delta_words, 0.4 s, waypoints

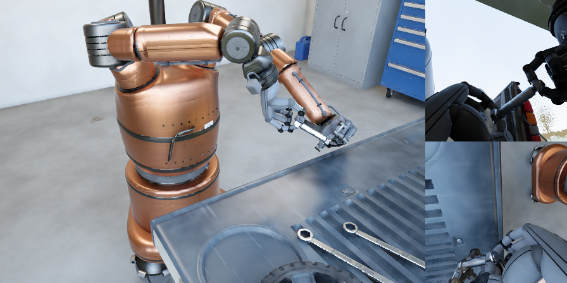R 182 348 635, 87 40 -29, -26 87 41, 6, tips 14 25 90, 15 50 92, 6 38 53, -8 36 48. L 227 372 601, -59 10 -80, -37 85 38, 7, tips 14 -25 90, 15 -52 91, 5 -38 52, -8 -36 47. Camera 1326, 0 52 85, 100 1 0

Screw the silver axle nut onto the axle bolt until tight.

R up 1 tipaway 18 cw 9 tipright 6 close 6t501506497i501493497m500500500r500500500 L right 0 tipaway 0 close 7t502490495i502510495m500500500r500500500
